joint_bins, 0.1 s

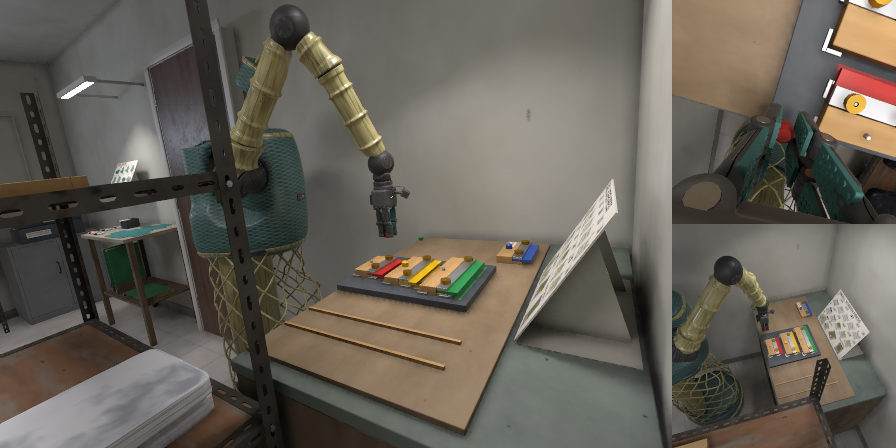R joints 145 7 19 126 -37 -26 59, 581 -107 130, 0 2 -100, -23 -97 -2, 16. Torso joints 675. Camera 911 -1232 404, -41 89 -19, 91 40 -12

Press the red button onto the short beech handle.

131 135 119 132 122 129 123 0 128
